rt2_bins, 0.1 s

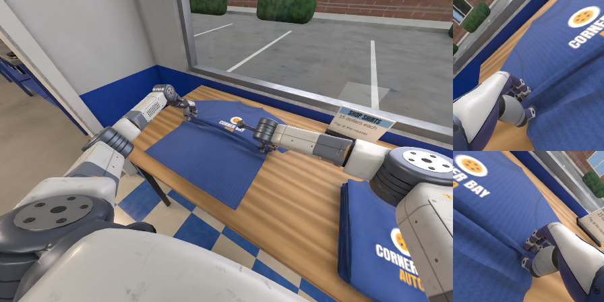R 613 63 15, 1 0 -100, 99 -15 1, 11, tips 16 38 122, 21 63 124, 4 66 124, -13 63 122, -27 65 110. L 679 496 14, 1 -1 -100, -99 15 -1, 13, tips 16 -36 122, 21 -64 124, 4 -66 124, -12 -64 122, -27 -66 109. Base. Head 24 49. Camera 119 31 532, 60 27 -75, 41 -91 0

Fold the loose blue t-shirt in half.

0 128 128 128 128 128 128 158 128 124 128 128 130 128 128 130 128 128 131 128 128 130 128 128 128 128 128 128 128 158 128 132 128 128 126 128 128 126 128 128 126 128 128 125 128 128 128 128 128 128
